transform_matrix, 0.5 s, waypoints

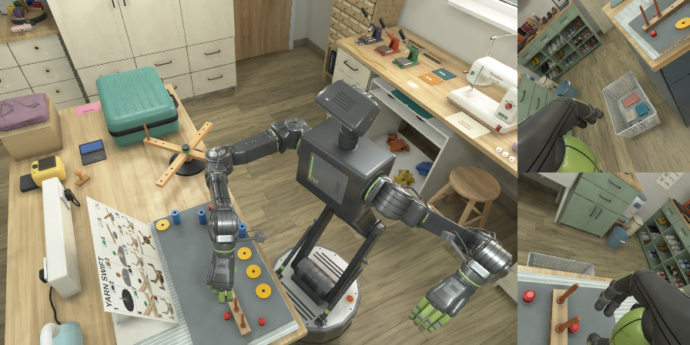R 576 55 159, -1 -1 -100, 73 68 -1, 28, tips 15 25 124, 24 68 125, 6 69 125, -10 40 66, -21 39 59. L 202 476 205, 0 1 -100, -98 17 0, 96, tips 15 12 123, 21 -106 124, 4 -106 125, -13 -107 122, -28 -104 102. Base. Camera 814 460 1150, -46 -52 -72, -75 66 0
right matrix: -0.679 0.734 -0.011 0.576 0.734 0.679 -0.007 0.055 0.002 -0.012 -1.000 0.159; gripper: 0.028; thumb: 0.015 0.025 0.124; index: 0.024 0.068 0.125; middle: 0.006 0.069 0.125; ring: -0.010 0.040 0.066; little: -0.021 0.039 0.059
left matrix: -0.174 -0.985 -0.003 0.202 -0.985 0.174 0.005 0.476 -0.004 0.004 -1.000 0.205; gripper: 0.096; thumb: 0.015 0.012 0.123; index: 0.021 -0.106 0.124; middle: 0.004 -0.106 0.125; ring: -0.013 -0.107 0.122; little: -0.028 -0.104 0.102
base: 0.000 0.000 0.000

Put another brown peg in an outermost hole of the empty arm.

right matrix: -0.691 0.722 -0.011 0.576 0.723 0.691 -0.008 0.070 0.002 -0.014 -1.000 0.149; ring: -0.010 0.040 0.065
left matrix: -0.174 -0.985 -0.001 0.201 -0.985 0.174 0.006 0.475 -0.006 0.002 -1.000 0.205
